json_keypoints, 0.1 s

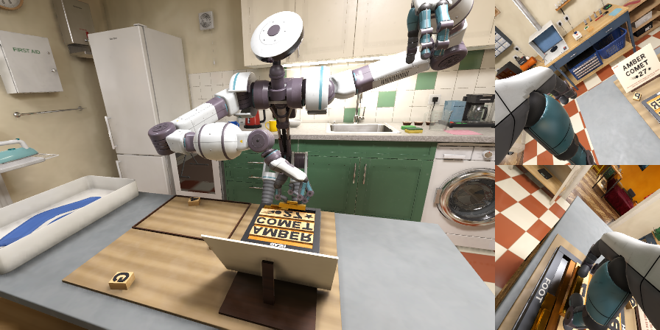R 544 133 888, 18 -1 -98, 5 100 0, 19, tips 25 31 134, 26 85 136, 8 56 78. L 535 450 1346, 0 0 -100, -100 0 0, 119, tips 21 14 152, 30 -130 154, 6 -130 154. Base. Camera 1287 230 1288, -90 -31 -32, -31 95 -5
{"right": {"points": [522.6, 135.1, 1005.6, 543.5, 114.0, 887.7, 545.5, 153.0, 887.6], "thumb": [24.8, 30.9, 134.1], "index": [26.3, 84.6, 135.5], "middle": [8.4, 56.0, 78.3]}, "left": {"points": [535.4, 450.1, 1466.4, 465.4, 450.4, 1346.7, 604.4, 450.4, 1346.1], "thumb": [21.4, 13.5, 151.9], "index": [29.9, -129.6, 153.6], "middle": [5.7, -130.1, 154.5]}, "base": [0.0, 0.0, 0.000]}

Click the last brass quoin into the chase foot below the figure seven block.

{"right": {"points": [500.2, 159.1, 1002.3, 524.2, 147.2, 884.7, 524.4, 171.1, 884.7], "thumb": [26.4, 54.7, 123.9], "index": [29.8, 62.2, 124.6], "middle": [8.4, 56.0, 78.2]}, "left": {"points": [535.2, 450.3, 1466.4, 465.3, 450.4, 1346.6, 604.3, 450.4, 1346.2]}}
